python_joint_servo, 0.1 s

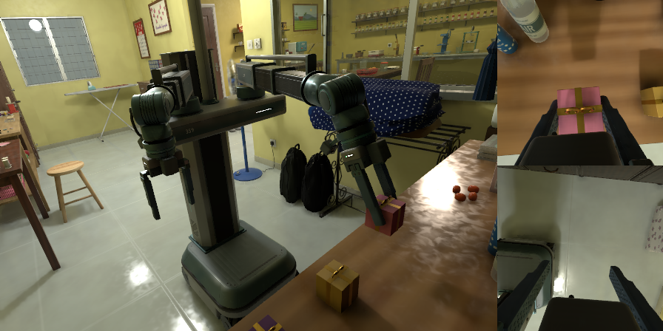R joints 32 59 35 0 -90 -32, 469 -434 76, 0 0 -100, 0 -100 0, 80. L joints -26 181 191 -12 -66 28, 853 -171 101, 45 0 -89, 0 -100 0, 49. Torso joints 672. Camera 1051 -630 408, -74 55 -39, 63 77 -10
right.servo_j([0.562, 0.059, 0.035, 0.000, -1.572, -0.562])
right.gripper.move(0.080)
left.servo_j([-0.455, 0.181, 0.191, -0.215, -1.148, 0.497])
left.gripper.move(0.049)
torso.move(0.672)

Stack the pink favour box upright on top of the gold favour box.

left.servo_j([-0.504, 0.191, 0.201, -0.236, -1.160, 0.551])
left.gripper.move(0.047)
